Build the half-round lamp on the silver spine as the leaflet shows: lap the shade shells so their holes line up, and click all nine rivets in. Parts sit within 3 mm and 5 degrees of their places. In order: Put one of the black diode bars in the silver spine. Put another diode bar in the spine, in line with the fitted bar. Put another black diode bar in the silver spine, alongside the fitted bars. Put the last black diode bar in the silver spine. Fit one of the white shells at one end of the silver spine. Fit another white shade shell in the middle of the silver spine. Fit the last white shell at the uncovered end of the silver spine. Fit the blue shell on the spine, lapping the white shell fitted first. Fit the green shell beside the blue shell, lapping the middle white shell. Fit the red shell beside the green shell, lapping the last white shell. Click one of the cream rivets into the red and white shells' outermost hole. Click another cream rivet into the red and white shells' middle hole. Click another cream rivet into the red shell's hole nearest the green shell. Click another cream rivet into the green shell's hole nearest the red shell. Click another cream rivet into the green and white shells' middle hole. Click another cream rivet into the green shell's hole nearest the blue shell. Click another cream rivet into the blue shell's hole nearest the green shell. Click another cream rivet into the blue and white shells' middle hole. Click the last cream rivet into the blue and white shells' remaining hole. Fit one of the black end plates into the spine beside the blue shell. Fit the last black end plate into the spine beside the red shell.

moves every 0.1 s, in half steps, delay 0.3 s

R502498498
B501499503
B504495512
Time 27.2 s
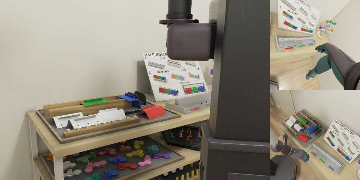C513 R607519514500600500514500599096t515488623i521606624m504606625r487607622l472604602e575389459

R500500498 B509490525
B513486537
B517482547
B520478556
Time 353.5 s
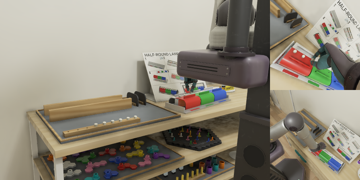C513 R573567563500600500436500577001t516536625i516559626m507544564r490542557l478541552e595431519

hold
hold
hold
R497498496
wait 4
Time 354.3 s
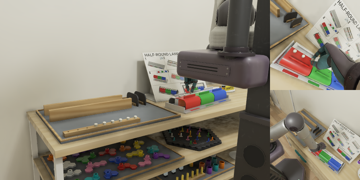C513 R573567563500600500436500577001t516536625i516559626m507544564r490542557l478541552e595431519

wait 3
R502502500502500500500
R504504499
R502506500502500502500
R502506498
R500506498
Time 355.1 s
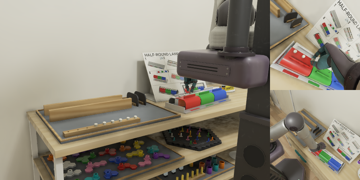C513 R573567563500600501436500577001t516536625i516559626m507544564r490542557l478541552e595432519

R500506498
R500506498
R500506498
hold
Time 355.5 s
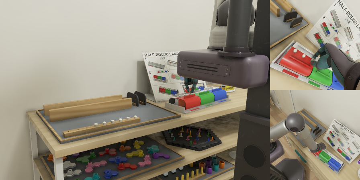C513 R573568563499600501436499577001t516536625i516559626m507544564r490542557l478541552e595433520

hold
hold
hold
hold
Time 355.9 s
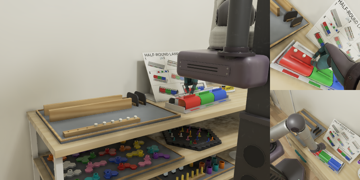C513 R573569564499600501436499577001t516536625i516559626m507544564r490542557l478541552e595434520

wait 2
R502500498
R502502498
R502504498t500509497
R500506498
R500506498
R500506498
hold
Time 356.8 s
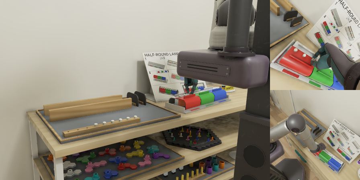C513 R573570563499600501436499577001t516536625i516559626m507544564r490542557l478541552e595434521

hold
hold
hold
hold
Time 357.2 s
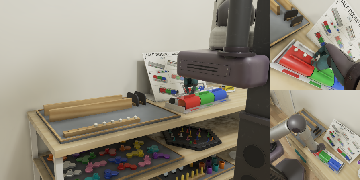C513 R573571563499600501436499577001t515536625i516559626m507544564r490542557l478541552e595435521

Rt500505499i500495499
Rt499500500i500499500
Rt500498500i500502500
Rt500496500i500504500
Rt500496500i499504500
Rm500500501
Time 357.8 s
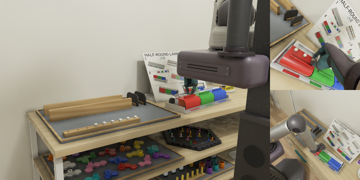C513 R573571563499600501436499577002t515535625i515560626m507544564r490542557l478541552e595435521

Ri500501499m500500502r500500502l500500503
hold
Rm500500502
Rm500500502r500500502l500500502
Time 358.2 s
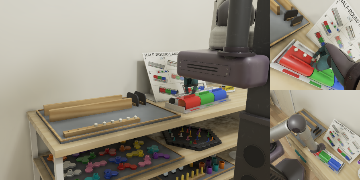C513 R573571563499600501436499577008t515531625i515563626m507544565r490542558l478541553e595435521

hold
Rm499500502r500500502
Rm499500502r500499501l501499500
R500498498r500499501l501499500
R500494498i500499500m500500502r500499501
R500490498l500500501
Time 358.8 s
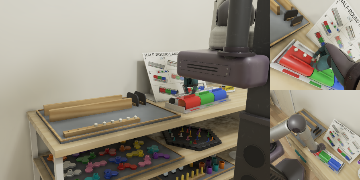C513 R573571563499600501436499577008t515531625i515564625m506544569r490542561l478540556e595435521

R500486498498500498500r500499501
R500484498t500500499m500500502r500500502l500500502
R500486498m500500502r500500502
Rm500500502r500500502
Rm500500502r500500502l501500501
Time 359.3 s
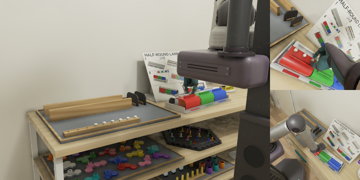C513 R573570563500600501436499577008t515530625i516563625m506544570r490541563l478540557e595433520

Rm500500502
Rr500500501
Rl500499501
hold
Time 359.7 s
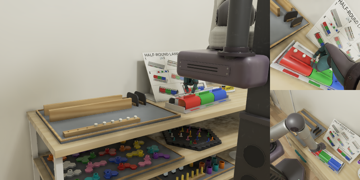C513 R573569563500600500436500577008t515531624i516563625m506544573r490541565l478540559e595433520

Rt500504500i500496500
hold
Ri500495500
Rt500504500i500495500
Ri501495500
Rt500503500i501495500
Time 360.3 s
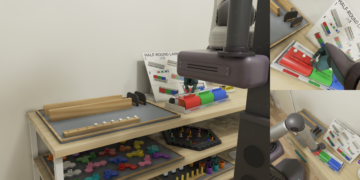C513 R573568563500600500436500577002t515534624i516559625m506544574r490540566l478539560e595433520

Rt500504500i501495500
Ri500496500
R500502498t500504500
R501510496t500504500
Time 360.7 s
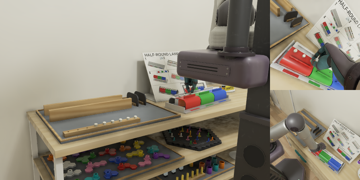C513 R573568563500600500436500577000t515538624i517554626m506544574r490540566l478539560e595433520

R503518495t500502499i501495499l501500499
R505524493t500504498i501494498m500500498r500500498l501501498
R505524493t500506498i501492498m500500497r500500497
Rt501509497i502491497m500500497l500500497
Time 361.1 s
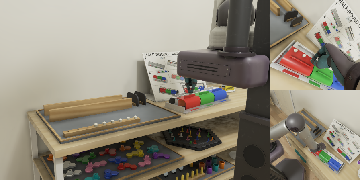C513 R573569563500600500436500577000t515540625i516552626m506544574r490540566l478539560e595433520

Ri501492497m500500497r500500497l500500498
Rm500500497l500500498
Rt501510497i502490496m500500497r500501497l500501498
Rt501509498i501493498m500500497l500501498
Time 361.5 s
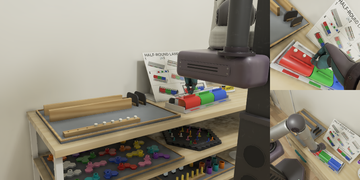C513 R573570564499600501436498577000t515539624i517550625m506544571r490540563l479539557e595434521

hold
R505522491
R507524491
R507526491
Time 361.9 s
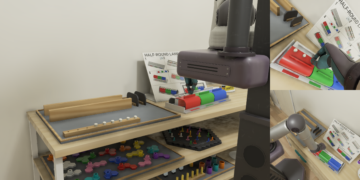C513 R573570564499600501436498577000t515539625i517550625m506544567r490541560l478540555e595434521

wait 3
R505514493t501504499i501496499
R503504495t500499500i500501500
R502498498t500498500i500502501
R500496498t500495500i499504501
